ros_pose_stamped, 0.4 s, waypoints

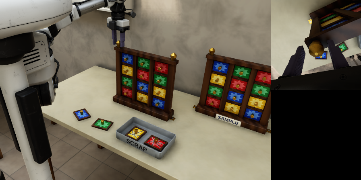R 817 127 331, 0 0 -100, -19 -98 0, 46. Base. Camera -96 -553 697, 74 46 -49, 54 -84 2
pose: {position: {x: 0.8166, y: 0.1275, z: 0.3311}, orientation: {x: 0.995, y: -0.096, z: 0.001, w: 0.002}}
gripper: {position: 0.0457}
base: {forward: 0.0000, left: 0.0000, turn_left: 0.000}

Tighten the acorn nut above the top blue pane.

pose: {position: {x: 0.8008, y: 0.1265, z: 0.3821}, orientation: {x: 1.000, y: 0.019, z: -0.001, w: 0.002}}
gripper: {position: 0.0679}
base: {forward: -0.0001, left: -0.0004, turn_left: 0.000}
